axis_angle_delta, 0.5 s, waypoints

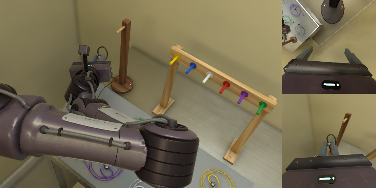R 429 -430 244, 90 -27 -35, -21 -96 21, 15. L 372 -53 500, 0 0 -100, 0 100 0, 110. Camera -234 -396 911, 60 -17 -78, -15 -98 9

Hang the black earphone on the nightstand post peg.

right position: 1.2 -2.3 2.6; rotation: -0.83 -0.54 0.15 27.1; gripper: 0.8
left position: 0.0 0.0 0.0; rotation: -0.60 -0.80 0.01 0.1
